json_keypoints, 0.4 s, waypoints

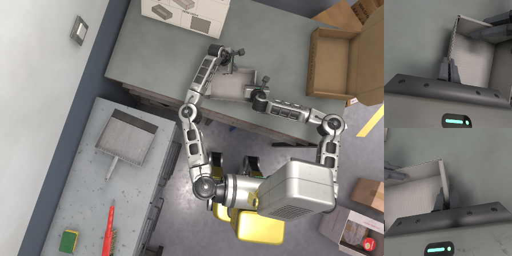R 544 17 36, 63 0 -78, 2 -100 2, 9. L 603 120 53, -1 -53 -85, -100 -1 2, 3. Base. Camera 197 297 1256, 7 0 -100, 11 -99 1
{"right": {"points": [468.9, 17.2, 129.3, 543.9, 31.9, 35.5, 544.5, 2.8, 36.0]}, "left": {"points": [604.4, 183.6, 154.8, 591.8, 119.7, 53.4, 614.4, 120.0, 52.9]}, "base": [0.0, 0.0, 0.000]}

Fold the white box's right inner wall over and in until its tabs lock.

{"right": {"points": [469.4, 20.7, 99.2, 545.0, 30.3, 5.3, 545.7, 1.3, 7.5]}, "left": {"points": [605.4, 183.3, 152.0, 591.9, 119.5, 50.5, 616.5, 119.8, 50.0]}}
